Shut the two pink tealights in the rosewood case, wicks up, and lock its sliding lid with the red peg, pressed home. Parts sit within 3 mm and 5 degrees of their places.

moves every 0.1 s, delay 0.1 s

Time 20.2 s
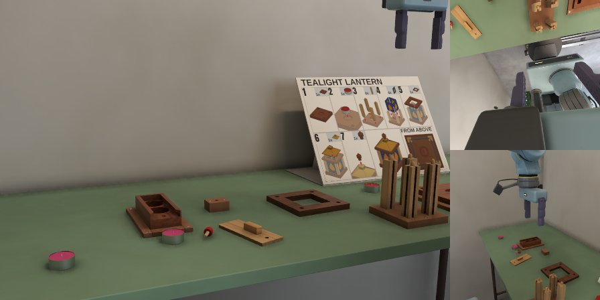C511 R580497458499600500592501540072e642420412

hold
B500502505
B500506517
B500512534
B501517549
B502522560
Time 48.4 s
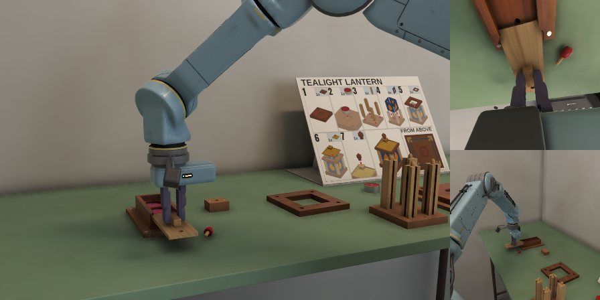C511 R480570440501600499592500538012e543475416

hold
R498500504
R496500510
R493500518501501501500
R490500525
R488500530
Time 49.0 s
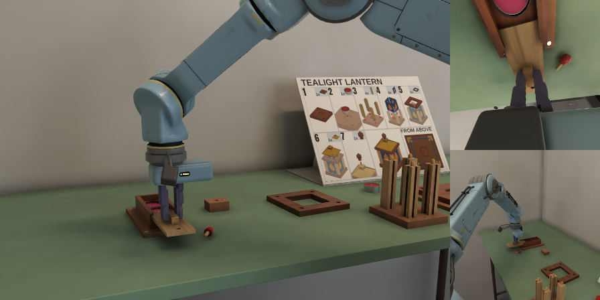C511 R477570446500600500593500538012e542480420

R487501532
R488500531
R489500528
R491501523
R493500517
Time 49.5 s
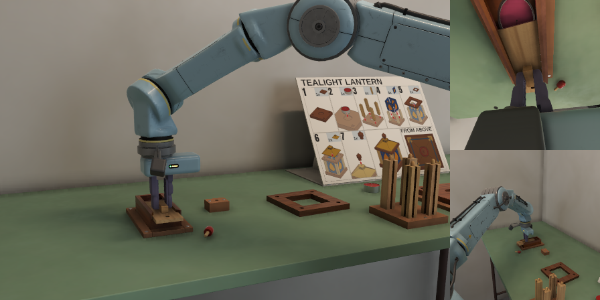C511 R471570462500600500593500538012e540494430

R496500510
R498500505
R499500502
hold
R499500501
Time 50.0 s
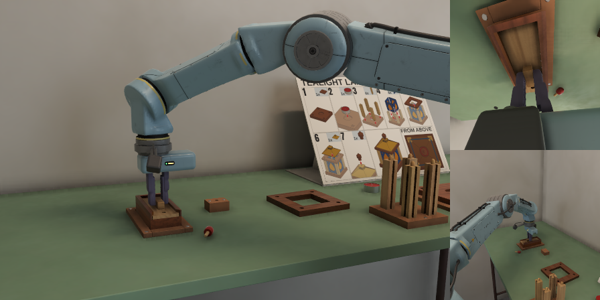C511 R469570466500600499593500537012e540497432

R499501500501499500510
R499501500501499500503
hold
hold
hold
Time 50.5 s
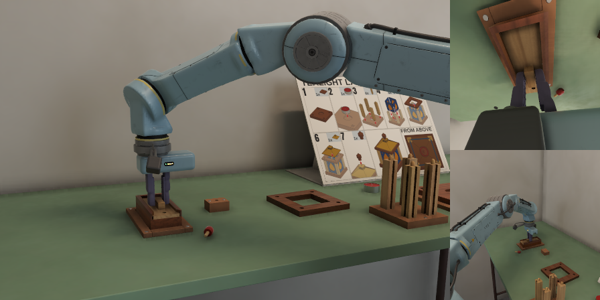C511 R469570466500600500592500538016e540498432

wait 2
R500494500
R501488499499501500500
R508486494493506498500
R517487489485512495500
R524491485479516494500
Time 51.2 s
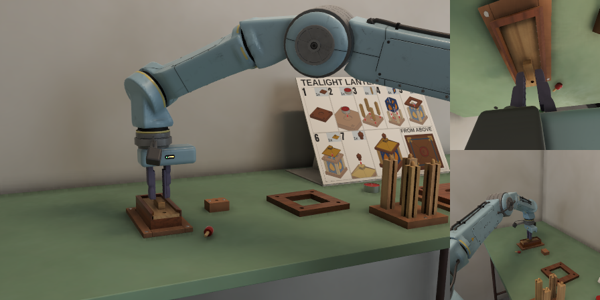C511 R471565464502600493595500532016e541494433

R527496481475518495512
R527499480474519497500
R527501481473520498500
R525505482475519499500
R523508483477517501500
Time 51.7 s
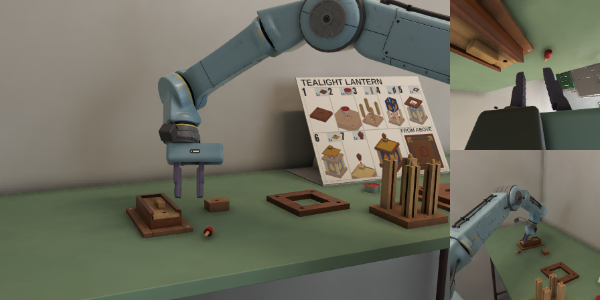C511 R487565454496583444600500494028e550484444

R517511487482513502500
R511513492488509502500
R505511496494504501500
R502505499498501500500
R501502500
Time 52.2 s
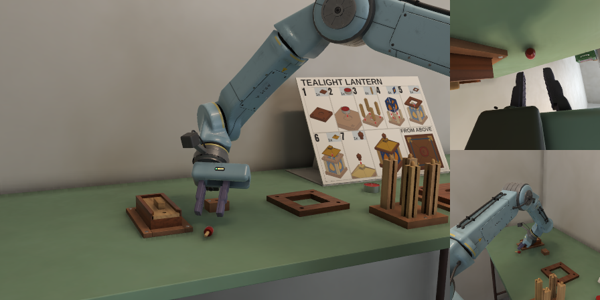C511 R492570450486571431598500480028e555484451

R500501500
hold
hold
hold
R502507501
R503514501500500500493
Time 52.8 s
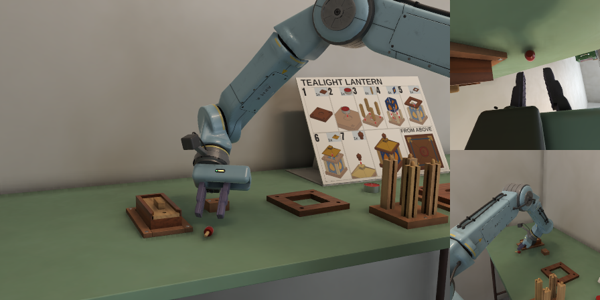C511 R493571450486571431598500480028e555485451

R502515501
R500511500
R501508500
R501506500
R501503500
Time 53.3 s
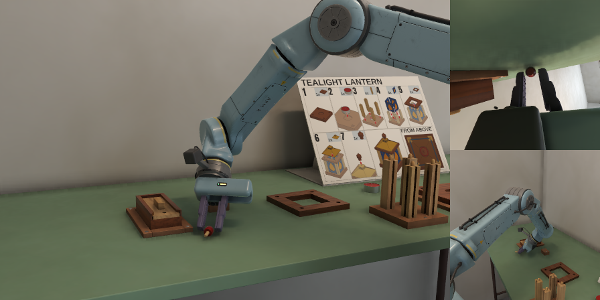C511 R493577450486571431598500480021e554489452

R501501500
hold
hold
R500500500500499500488
hold
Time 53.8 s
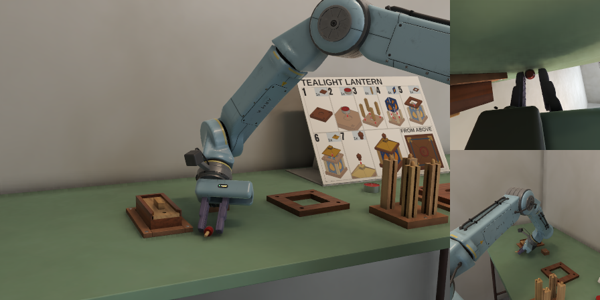C511 R494577450486571431598500481015e554489452

hold
hold
hold
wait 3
R500493500
R499485501503500500500
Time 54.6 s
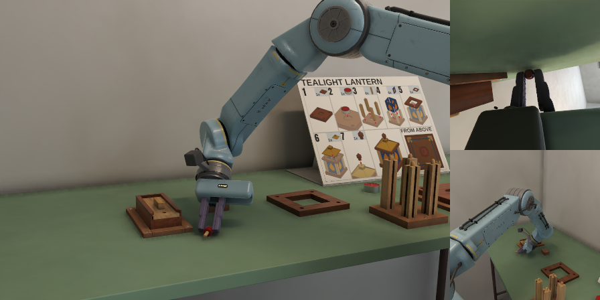C511 R494577450486571430598500481014e554488452

R494478502512500498500
R489474503522499495500
R486477504532499493500
R483482506538499492500
R481487507541498492500
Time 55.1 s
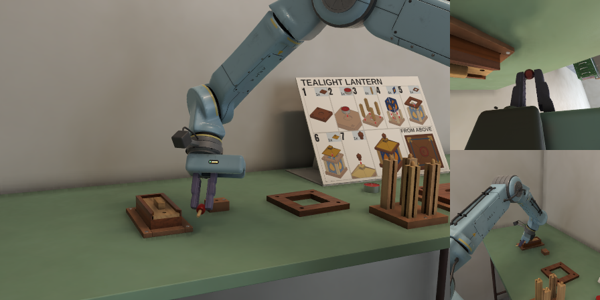C511 R489565452493592462598500482014e549474431

R481490508541498493500
R481492508541498494500
R481493507541498493500
R481496506540499494500
R483498506537499495500
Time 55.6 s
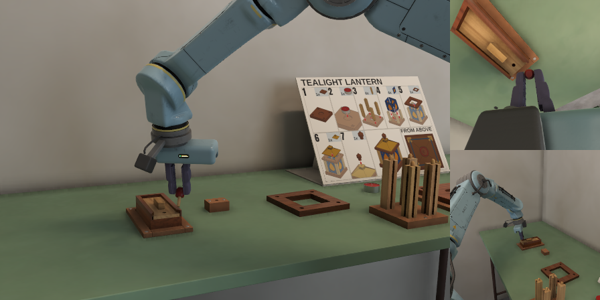C511 R479560455506594535599500485014e538481397

R486501505529499496500
R490504503522499497500
R494505501513499498500
R498505500
R500503501501500500500
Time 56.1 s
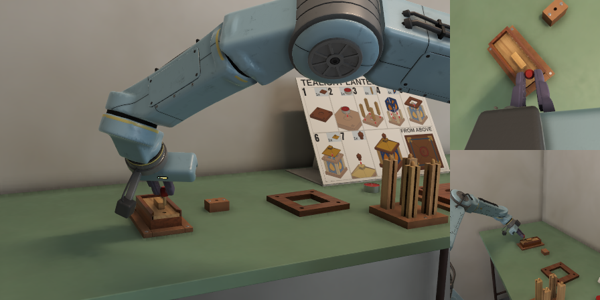C511 R473561457509571569599500487014e534496384

hold
hold
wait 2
R500503500
R500506500
R500507500
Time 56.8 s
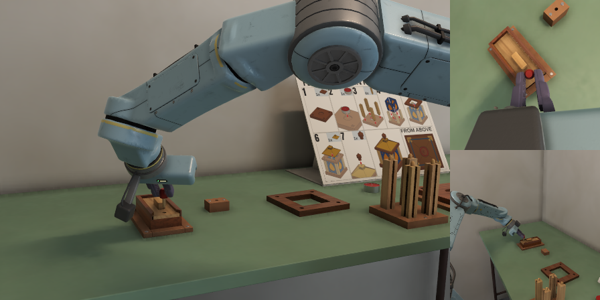C511 R473563457509571570599500486014e533497384

R500507500
R500507500
R500507500
R500506500
R500506500
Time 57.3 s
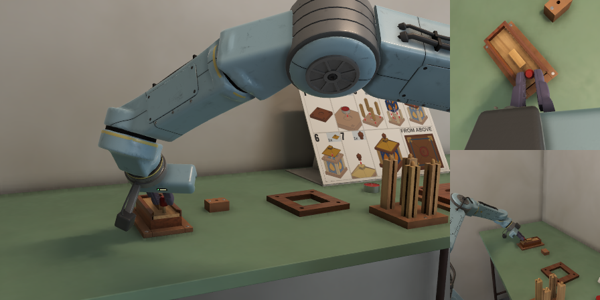C511 R473566457509571570599500487014e533499384

hold
hold
hold
R500501500500500500510
R500501500500500500505
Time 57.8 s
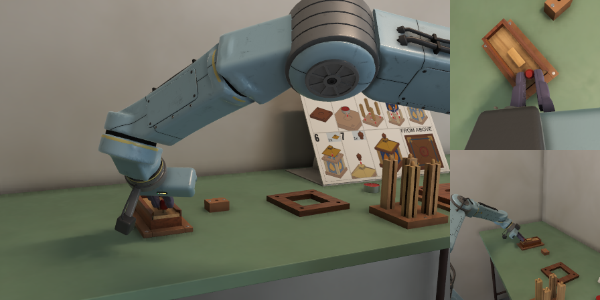C511 R473567457509571570599500486015e533500384

hold
R499496500
R499492500
R500490501
R502491501
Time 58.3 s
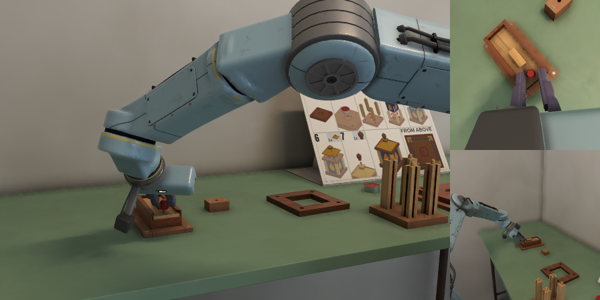C511 R473565457509571570599500487019e533498384

R505494501
R508497501
R507500501
R505502501
R502504501
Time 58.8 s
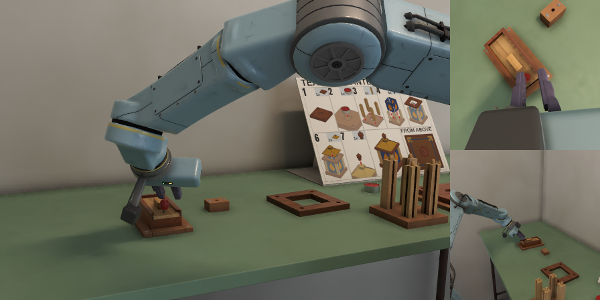C511 R476563458509571570599500487019e534495383

R501506500
R500508500
R500509500
R500511500
R500512500
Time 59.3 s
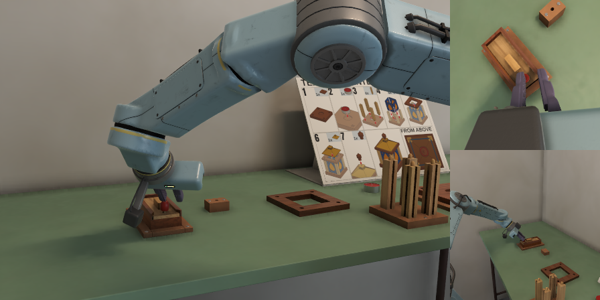C511 R476565458509570571599501487019e534496382

hold
hold
R501503500
R500497499
R500488495
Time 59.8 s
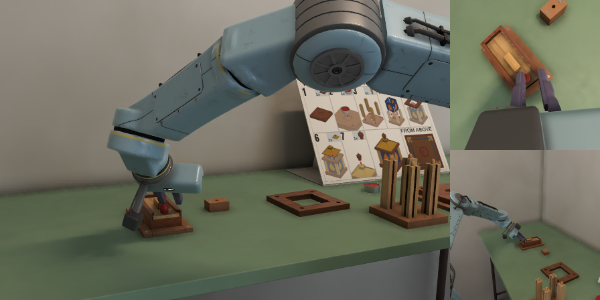C511 R476565458509571570599501487019e534496382

R499478490499500500531
R498471487
R497467485
R497467486
R498470489
